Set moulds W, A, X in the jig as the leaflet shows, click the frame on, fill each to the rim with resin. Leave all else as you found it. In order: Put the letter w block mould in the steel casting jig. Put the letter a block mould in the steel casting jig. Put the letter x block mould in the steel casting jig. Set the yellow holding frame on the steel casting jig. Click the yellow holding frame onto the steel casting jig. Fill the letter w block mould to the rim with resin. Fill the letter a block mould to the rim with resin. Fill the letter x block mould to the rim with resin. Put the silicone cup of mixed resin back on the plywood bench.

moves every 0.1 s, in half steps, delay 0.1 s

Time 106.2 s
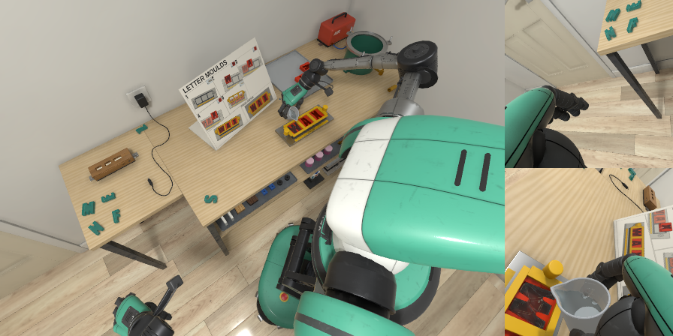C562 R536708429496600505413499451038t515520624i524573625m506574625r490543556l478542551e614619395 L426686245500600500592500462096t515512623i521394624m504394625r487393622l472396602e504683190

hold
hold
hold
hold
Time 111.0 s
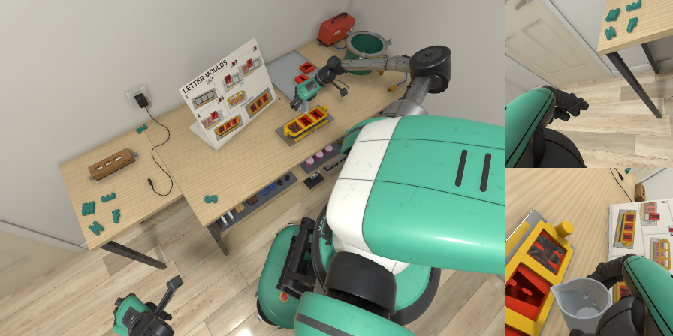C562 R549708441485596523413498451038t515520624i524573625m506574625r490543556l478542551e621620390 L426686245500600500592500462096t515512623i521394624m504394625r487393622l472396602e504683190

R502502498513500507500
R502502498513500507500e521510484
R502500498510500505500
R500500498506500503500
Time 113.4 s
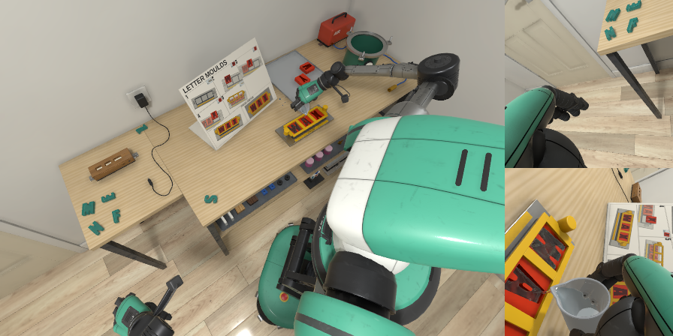C562 R549709441479592533413498451038t515520624i524573625m506574625r490543556l478542551e627622386 L426686245500600500592500462096t515512623i521394624m504394625r487393622l472396602e504683190

hold
hold
hold
hold
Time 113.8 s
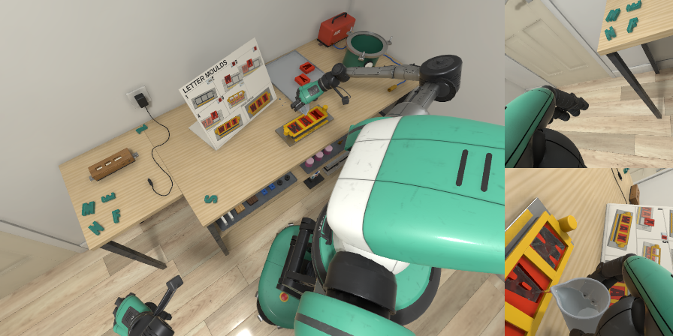C562 R549708440477591536414498450038t515520624i524573625m506574625r490543556l478542551e628623385 L426686245500600500592500462096t515512623i521394624m504394625r487393622l472396602e504683190

hold
hold
hold
hold
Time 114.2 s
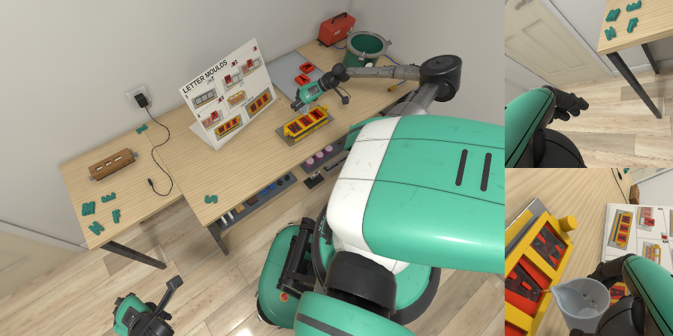C562 R549708441477591536414498450038t515520624i524573625m506574625r490543556l478542551e628623385 L426686245500600500592500462096t515512623i521394624m504394625r487393622l472396602e504683190

hold
hold
hold
hold
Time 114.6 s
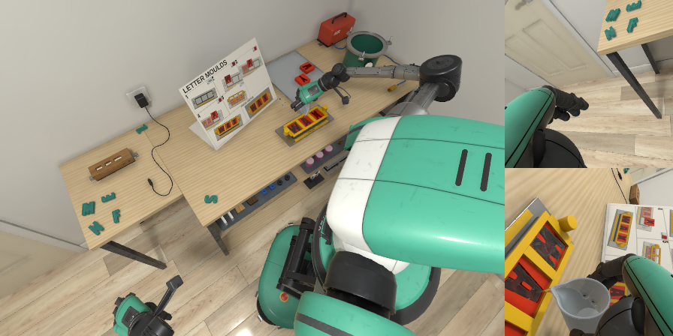C562 R549708441477591536414498450038t515520624i524573625m506574625r490543556l478542551e628623385 L426686245500600500592500462096t515512623i521394624m504394625r487393622l472396602e504683190

hold
hold
hold
hold
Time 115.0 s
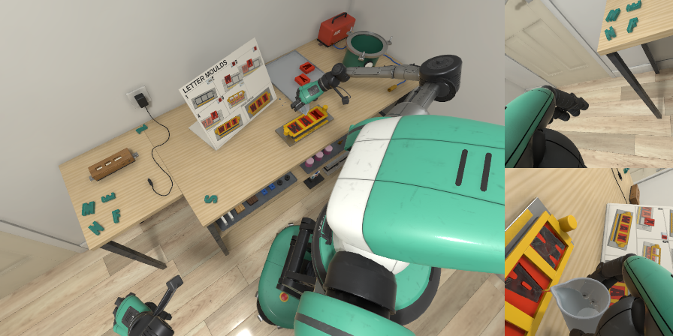C562 R549708441477591536414498450038t515520624i524573625m506574625r490543556l478542551e628623385 L426686245500600500592500462096t515512623i521394624m504394625r487393622l472396602e504683190

hold
hold
hold
hold
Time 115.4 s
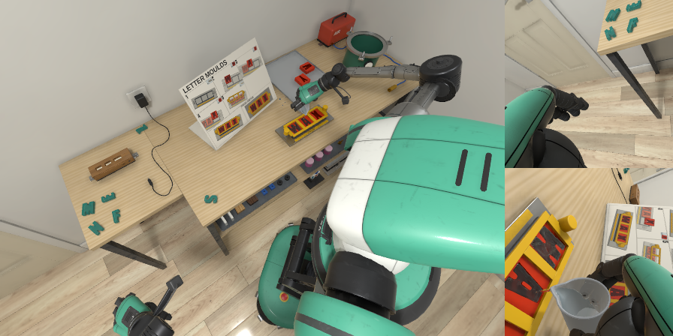C562 R549708441477591536414498450038t515520624i524573625m506574625r490543556l478542551e628623385 L426686245500600500592500462096t515512623i521394624m504394625r487393622l472396602e504683190

hold
R498496502487500493500
R496494504477500486500
R495494506471500484500
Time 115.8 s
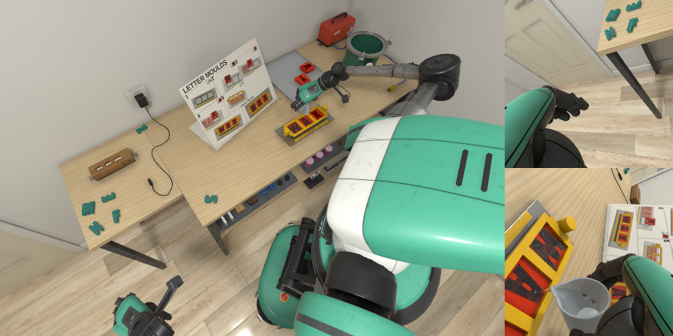C562 R549708441480593531414498450038t515520624i524573625m506574625r490543556l478542551e627623386 L426686245500600500592500462096t515512623i521394624m504394625r487393622l472396602e504683190

R496496504475500486500
R498498502485500491500
hold
hold
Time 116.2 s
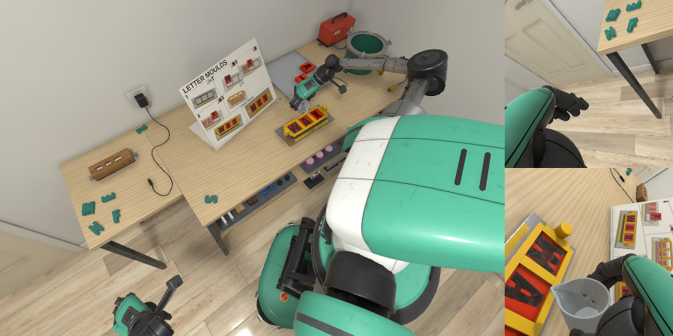C562 R549708441488598517413498450038t515520624i524573625m506574625r490543556l478542551e621623391 L426686245500600500592500462096t515512623i521394624m504394625r487393622l472396602e504683190

hold
hold
hold
hold
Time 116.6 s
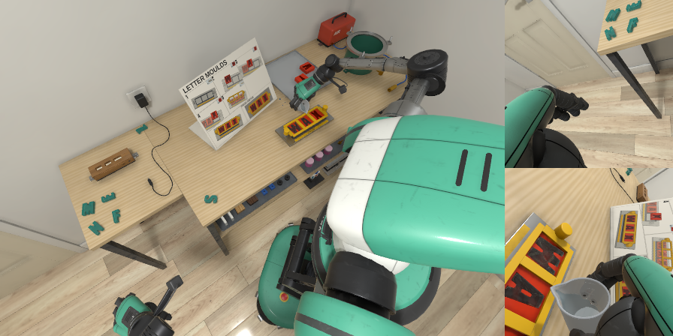C562 R549708441488598518413498450038t515520624i524573625m506574625r490543556l478542551e621623391 L426686245500600500592500462096t515512623i521394624m504394625r487393622l472396602e504683190

hold
hold
R500498500
hold
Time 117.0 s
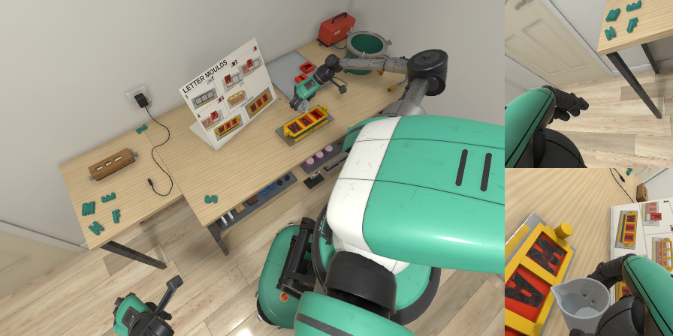C562 R549708441488598518413498450038t515520624i524573625m506574625r490543556l478542551e621623391 L426686245500600500592500462096t515512623i521394624m504394625r487393622l472396602e504683190

R504498502
R521498508504500502500
R539498515506500503500
R556498519510500505500
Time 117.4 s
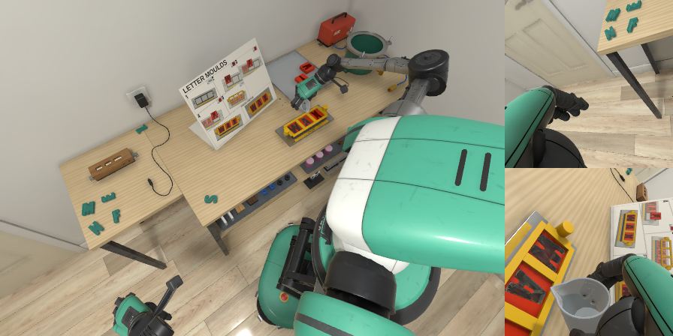C562 R551708442487597519413498450038t515520624i524573625m506574625r490543556l478542551e622623390 L426686245500600500592500462096t515512623i521394624m504394625r487393622l472396602e504683190

R562500521513500507500e532510473
R558500521511500507500e532520473
R548500516510500505500e530528475
R529500508515500507500e530522473
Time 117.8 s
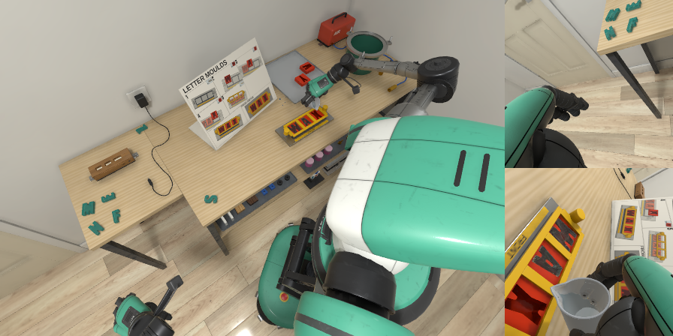C562 R562708447483595526414498450038t515520624i524573625m506574625r490543556l478542551e628624386 L426686245500600500592500462096t515512623i521394624m504394625r487393622l472396602e503684190

R512504499519500510500e530516469
R504504496519500510500e526516472
R501504494519500510500
R499502494519500510500e526530470
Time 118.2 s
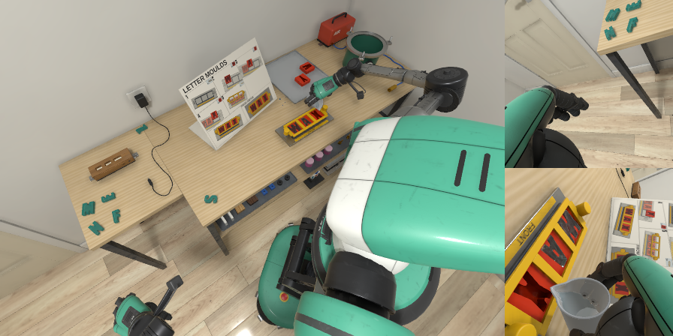C562 R565708447477590538413499450038t515520624i524573625m506574625r490543556l478542551e633628380 L426687245500600500592500462096t515512623i521394624m504394625r487393622l472396602e504683190

R501504494519500510500
R504504496519500510500
R503506494517500511500
R502504496513500509500
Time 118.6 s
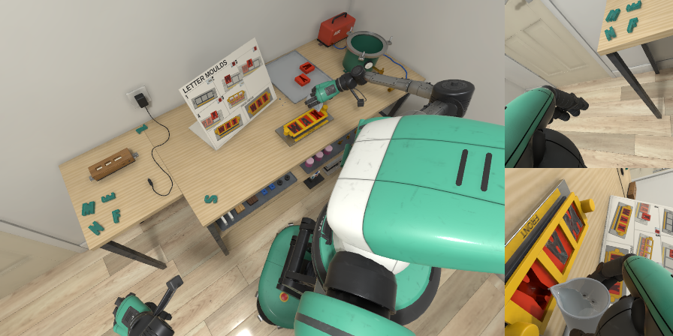C562 R565709447470582549414499450038t515520624i524573625m506574625r490543556l478542551e638634374 L426686245500600500592500462096t515512623i521394624m504394625r487393622l472396602e504683190

hold
R502500500504500502500
hold
R500498500500500500500
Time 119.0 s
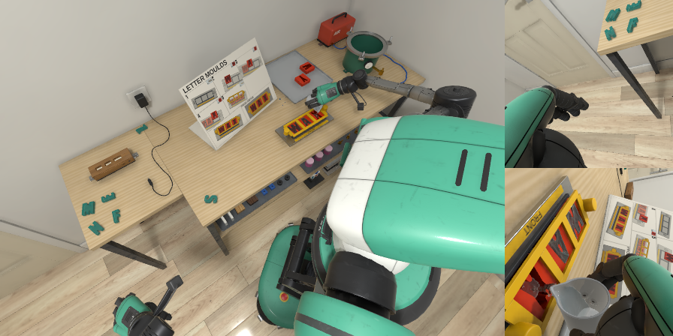C562 R565709447468578553414499450038t515520624i524573625m506574625r490543556l478542551e640636371 L426686245500600500592500462096t515512623i521394624m504394625r487393622l472396602e504683190

hold
hold
hold
hold
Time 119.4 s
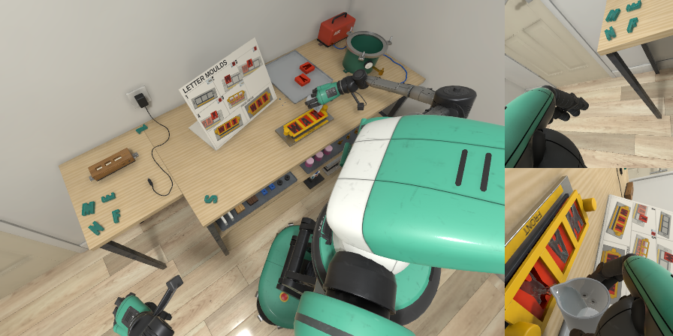C562 R565709447468578553414498450038t515520624i524573625m506574625r490543556l478542551e640636371 L426686245500600500592500462096t515512623i521394624m504394625r487393622l472396602e504683190

hold
hold
hold
hold
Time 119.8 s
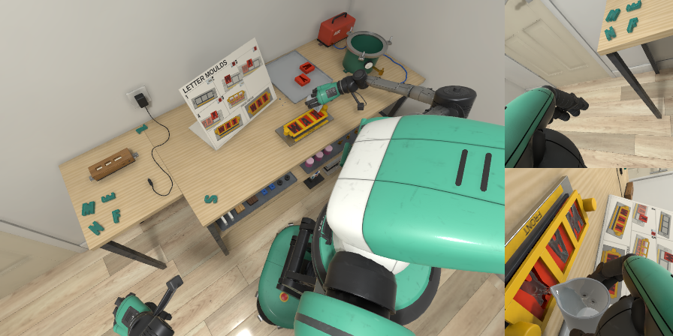C562 R565709447468578553414498450038t515520624i524573625m506574625r490543556l478542551e640636371 L426686245500600500592500462096t515512623i521394624m504394625r487393622l472396602e504683190

hold
hold
hold
hold
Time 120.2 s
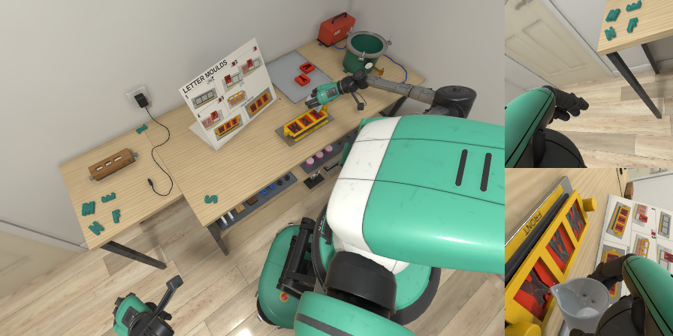C562 R565709447468578553414498450038t515520624i524573625m506574625r490543556l478542551e640636371 L426686245500600500592500462096t515512623i521394624m504394625r487393622l472396602e504683190

hold
hold
hold
hold
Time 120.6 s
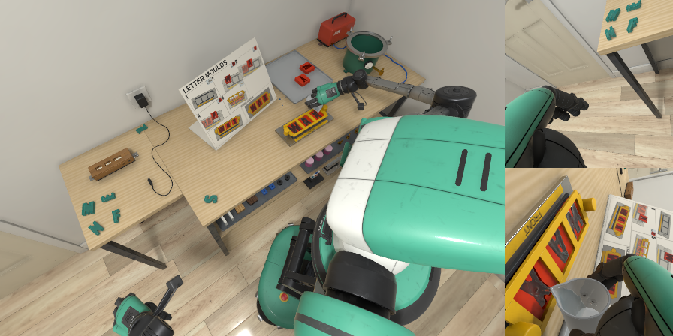C562 R565709447468578553414498450038t515520624i524573625m506574625r490543556l478542551e640636371 L426686245500600500592500462096t515512623i521394624m504394625r487393622l472396602e504683190

hold
hold
hold
hold
